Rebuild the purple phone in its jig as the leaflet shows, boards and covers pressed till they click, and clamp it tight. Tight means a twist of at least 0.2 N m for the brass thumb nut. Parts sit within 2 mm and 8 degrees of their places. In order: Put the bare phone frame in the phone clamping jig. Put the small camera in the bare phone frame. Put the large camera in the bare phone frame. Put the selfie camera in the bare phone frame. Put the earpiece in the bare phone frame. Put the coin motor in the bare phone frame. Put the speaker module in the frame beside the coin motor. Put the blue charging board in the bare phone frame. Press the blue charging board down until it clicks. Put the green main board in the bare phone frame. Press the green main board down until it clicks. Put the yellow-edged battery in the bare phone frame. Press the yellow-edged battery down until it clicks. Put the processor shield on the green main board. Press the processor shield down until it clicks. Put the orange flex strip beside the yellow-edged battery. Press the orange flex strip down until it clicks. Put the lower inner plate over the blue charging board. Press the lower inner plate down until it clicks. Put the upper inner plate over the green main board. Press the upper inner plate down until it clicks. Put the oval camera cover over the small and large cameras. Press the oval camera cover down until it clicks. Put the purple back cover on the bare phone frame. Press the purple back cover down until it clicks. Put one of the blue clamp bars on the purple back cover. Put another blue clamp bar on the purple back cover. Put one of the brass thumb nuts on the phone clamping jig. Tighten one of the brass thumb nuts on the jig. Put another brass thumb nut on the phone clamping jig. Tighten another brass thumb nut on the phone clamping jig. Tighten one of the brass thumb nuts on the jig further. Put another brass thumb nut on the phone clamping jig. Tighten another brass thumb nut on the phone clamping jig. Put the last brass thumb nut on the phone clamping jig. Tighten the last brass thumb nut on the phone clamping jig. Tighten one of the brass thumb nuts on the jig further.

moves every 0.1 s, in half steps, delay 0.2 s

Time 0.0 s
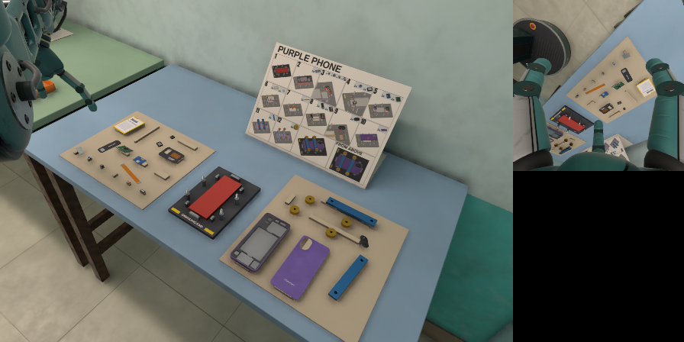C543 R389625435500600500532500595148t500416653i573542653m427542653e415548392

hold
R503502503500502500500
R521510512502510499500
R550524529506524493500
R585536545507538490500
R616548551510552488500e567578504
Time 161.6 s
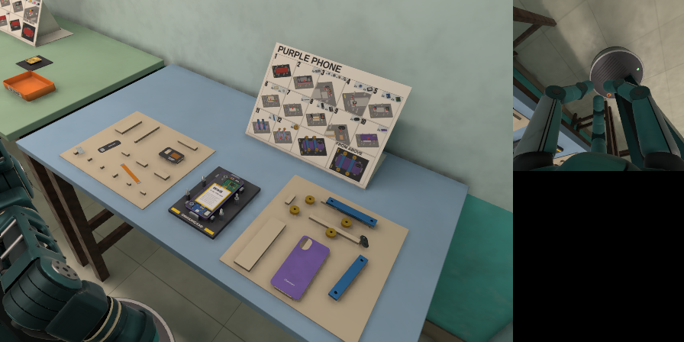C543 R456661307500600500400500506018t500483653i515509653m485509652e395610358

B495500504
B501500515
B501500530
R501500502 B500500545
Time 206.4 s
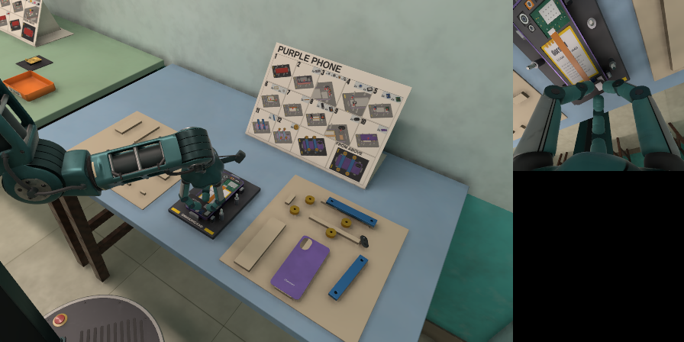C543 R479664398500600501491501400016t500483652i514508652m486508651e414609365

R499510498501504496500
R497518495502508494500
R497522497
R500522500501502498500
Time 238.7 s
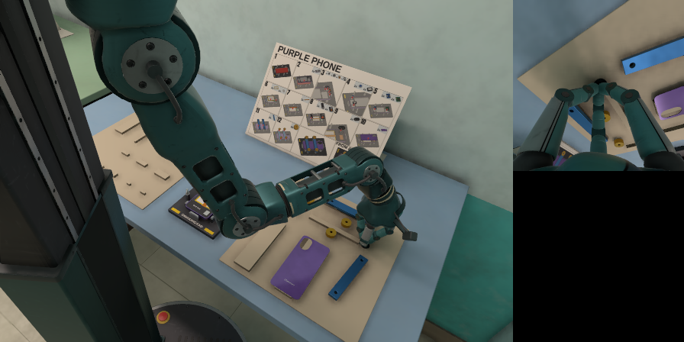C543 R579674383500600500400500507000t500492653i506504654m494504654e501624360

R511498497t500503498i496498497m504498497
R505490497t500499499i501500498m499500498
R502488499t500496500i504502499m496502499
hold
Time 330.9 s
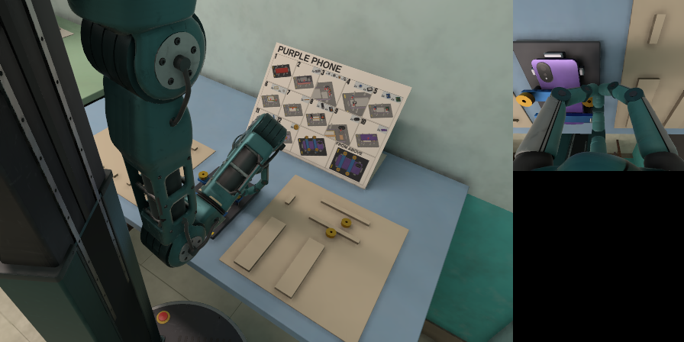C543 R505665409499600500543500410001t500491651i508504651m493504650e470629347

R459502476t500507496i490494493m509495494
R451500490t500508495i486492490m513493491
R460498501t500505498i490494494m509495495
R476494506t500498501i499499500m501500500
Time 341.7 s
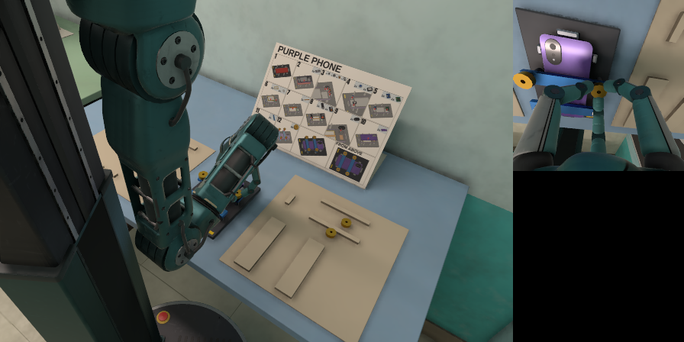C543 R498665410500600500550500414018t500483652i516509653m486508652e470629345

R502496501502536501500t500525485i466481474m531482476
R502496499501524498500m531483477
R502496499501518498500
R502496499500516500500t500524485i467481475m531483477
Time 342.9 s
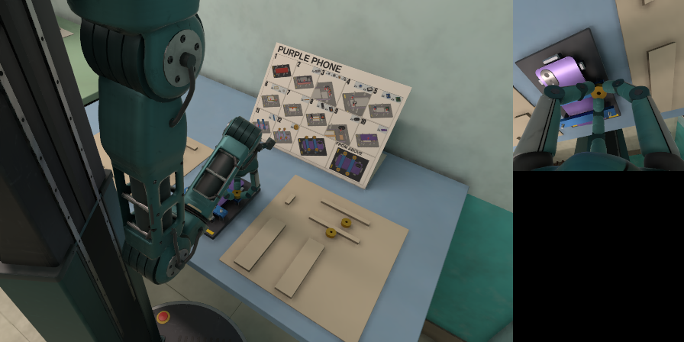C543 R499665410500600501505501400017t500484651i514508652m483510653e466628340

R497498497500530500500i467482473m536481472
R498500499500500500500i467482474m536481473
R498500499i468482474m536481473
Ri468483474m536481472
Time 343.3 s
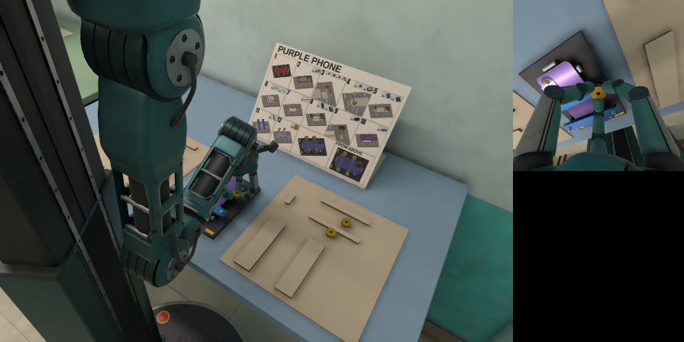C543 R499665410500600500496500400017t500484651i513508652m483510653e466628339

Ri468483474m536481472
Ri468483474m536481472
Rt500521487i470485477m534482476
Rt500510495i485492492m517491492
Rt500499500i500500501m500500501
Ri501500500m499500500
Rt500499500i501501500m499501500
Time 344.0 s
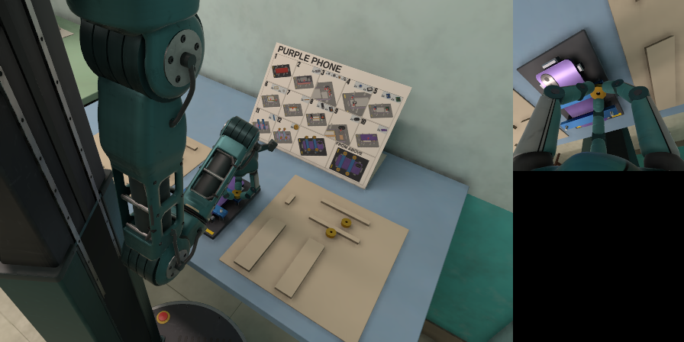C543 R499665410500600500500500400018t500484651i514508652m483510653e466628339

Rt500499500i501501499m499501499
Rt500497500i502501499m497502499
Rt500493500i506503499
Rt500493501i506504500
Rt500497501i504503500
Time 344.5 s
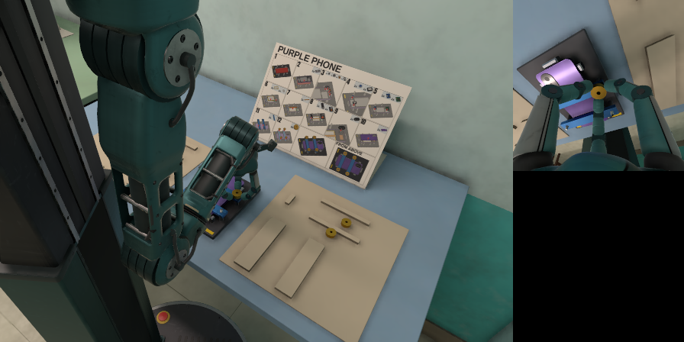C543 R499665410500600500499500400027t500479651i518510652m479512653e466628339

hold
R498494499
R494488498
R494480498
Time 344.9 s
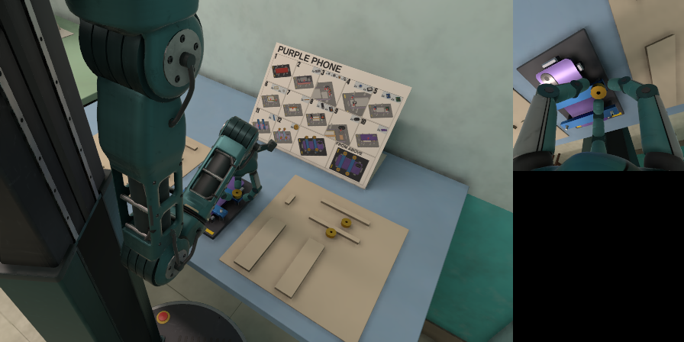C543 R499665410500600500499500400033t500476652i522513652m478513653e466628339

R498474499
R500478500t500499500
hold
hold
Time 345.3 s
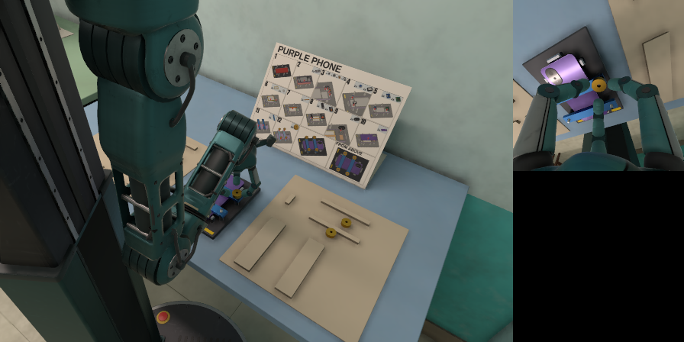C543 R498660410500600500499500400033t500476652i522513652m478513653e467629340

hold
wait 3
R502502501
hold
hold
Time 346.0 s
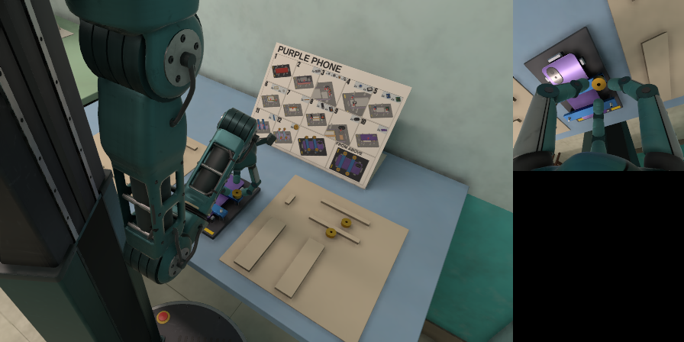C543 R498660410500600500499500400034t500475652i522513652m478513653e467629340

R488488507500494500500
R474478518500484500500
R463480527500466500500
R458490530500448500500
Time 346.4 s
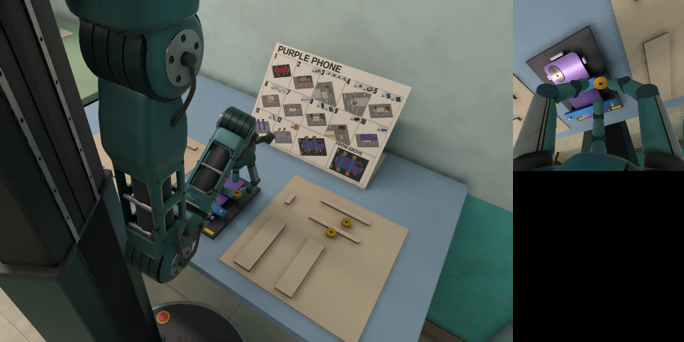C543 R496658411500600500505500400034t500475652i522513652m478513653e468629341

R459496528500438500500
R463500527500434500500
R466500526499434502500
R466500524499436502500
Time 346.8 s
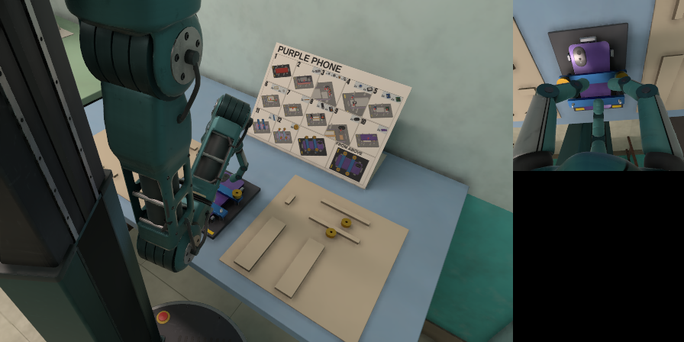C543 R488657417501600500545499411034t500475652i522513652m478513653e472629347

R466502524499438502500
R466506526499436502500
R465516528499436502500
R466526524501440502500
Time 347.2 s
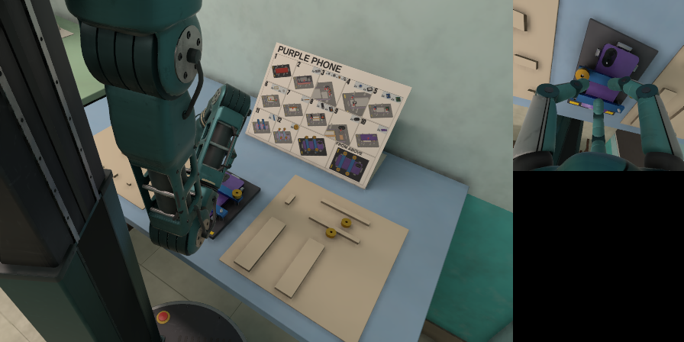C543 R480658422501600500580499441034t500475652i522513652m478513653e475629356

R477530514501464502500
R493528504500488500500
R501522498
R501514498500500500500
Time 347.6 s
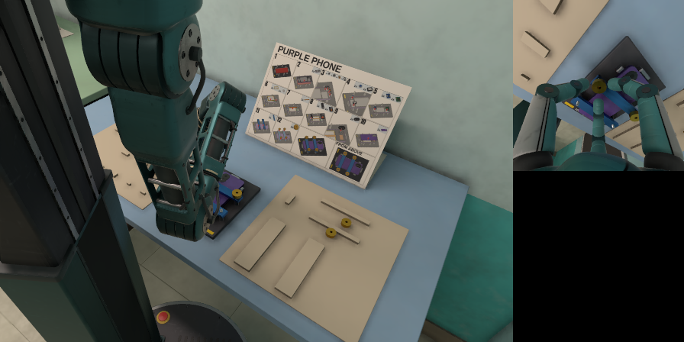C543 R475663426500600500594500466034t500475652i522513652m478513653e476629360

R500506500
hold
hold
Rt500505500i496498500m505497499
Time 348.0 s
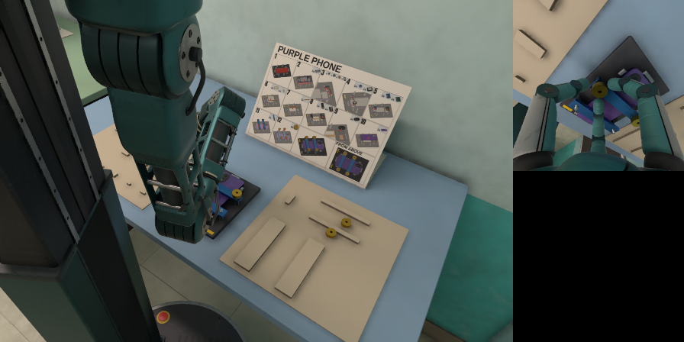C543 R475665426500600500594500466034t500475652i522513652m478513653e475629359

Rt500510500i491495500
Rt500507500
Rt500505500i496498500m504498500
Rt500499499i501501499m503498500
Rm504498500
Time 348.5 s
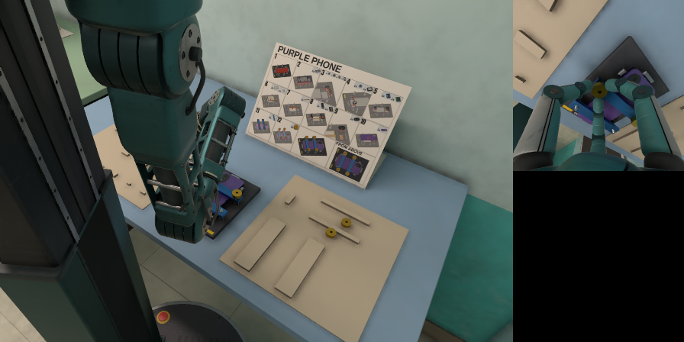C543 R475665426500600500594500466022t500481653i517510653m483510652e475629359

Rt500508497i489494495m507496496
Rt500520491i475485486m521488487
Rt500525487i468482479m527484480
hold
Ri471483480m526485481
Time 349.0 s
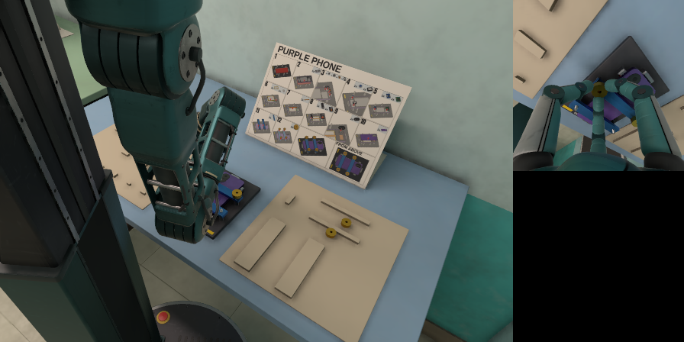C543 R475665426500600500594500466019t500483652i517510652m485509652e475629359

Rt500521488i472484481m525485482
Ri472484482m525486483
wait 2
R502500501500520500500
R502500501500540500500t500520489i472485482m524486484
R501500498500548500500t500522488i471484481m526485482
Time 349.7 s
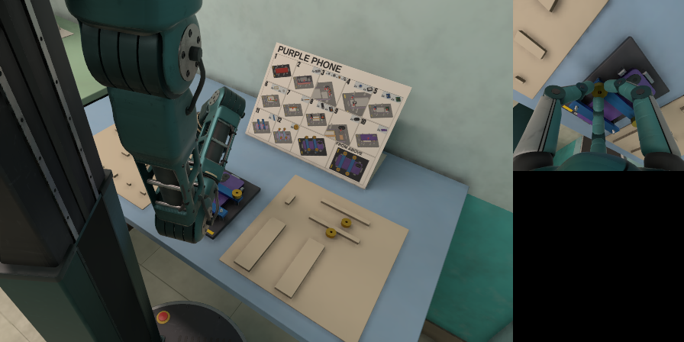C543 R475665426500600500594500465018t500483652i516509652m485509651e475629359

R501500498500548500500t500524486i469483478m529483478
R499500498500548500500t500526484i466482475m532482475
R499500498500548500500t500527483i465481473m533481474
R499500496500548500500i465482473
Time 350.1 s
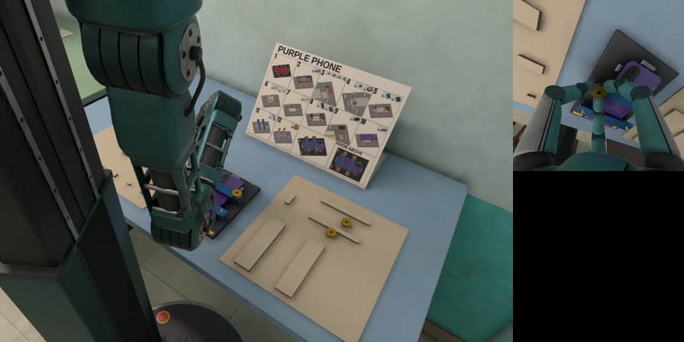C543 R476665426500600500577500436018t500484652i515509652m485509652e474629354

R499500496500550500500i466482474m532481475
R499500496500550500500i465482473m533481474
R499500496500550500500i465482473
R499500496500550500500i465482473
